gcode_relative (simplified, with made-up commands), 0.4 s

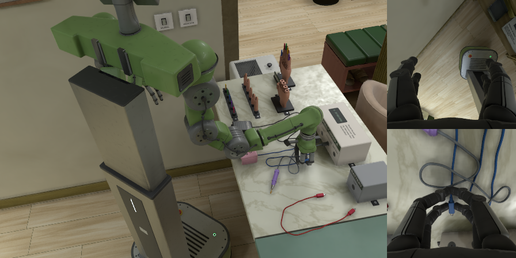R 397 -454 28, -2 2 -100, 74 68 0, 0, tips 19 -6 145, 18 3 146, -18 11 145, -18 -12 146. L 328 361 103, 0 0 -100, 0 -100 0, 126, tips 18 74 147, 18 -74 147, -18 -74 147, -18 74 147. Base. Camera -593 -778 1227, 52 49 -70, 60 -79 -11

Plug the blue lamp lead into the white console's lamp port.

T1 G91 G1 X36.4 Y17.8 Z39.1 A0.8 B0.7 C0.0 S0.0
